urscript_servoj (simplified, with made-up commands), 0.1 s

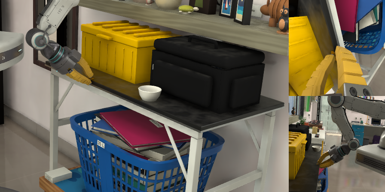R joints -39 72 143 -85 81, 367 252 748, 60 49 -64, -39 -52 -76, 8. Torso joints 471. Camera 828 -1359 1230, -15 94 -30, 98 18 7
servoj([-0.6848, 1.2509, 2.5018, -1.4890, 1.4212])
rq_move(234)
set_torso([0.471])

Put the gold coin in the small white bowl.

servoj([-0.6838, 1.2348, 2.5043, -1.4673, 1.4196])
rq_move(248)
